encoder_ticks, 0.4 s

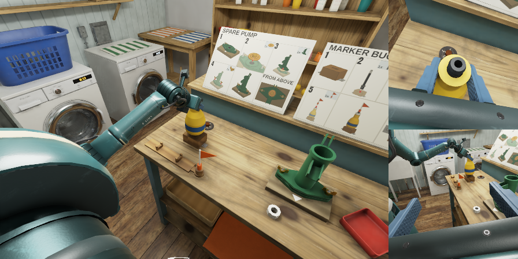R joints -19 30 42 124 -52 90 -68, 287 -269 315, 26 96 -7, 96 -24 16, 110. L joints 27 44 -12 91 -145 61 16, 616 417 197, 76 6 -65, 8 -100 0, 41. Torso joints 482. Base. Head 36 40. Camera 98 50 600, 62 45 -64, 59 -81 0
1833,2395,2524,3461,1453,3077,1279,110,2361,2546,1907,3084,397,2743,2227,41,482,0,0,2048,2457,2503

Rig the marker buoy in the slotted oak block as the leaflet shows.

1833,2395,2523,3461,1453,3077,1279,110,2350,2541,1904,3075,390,2724,2226,54,482,0,0,2048,2457,2503
